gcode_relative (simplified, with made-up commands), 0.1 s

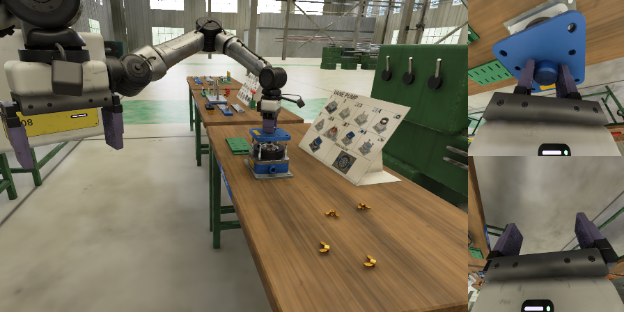R 519 -78 1131, 0 0 -100, 0 -100 0, 94. L 286 621 982, 1 0 -100, 45 -89 1, 39. Camera 911 -175 1256, -66 66 -36, 70 72 2

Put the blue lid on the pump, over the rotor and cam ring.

T2 G91 G1 X-0.4 Y0.1 Z-2.1 A0.0 B0.0 C0.0 S0.0
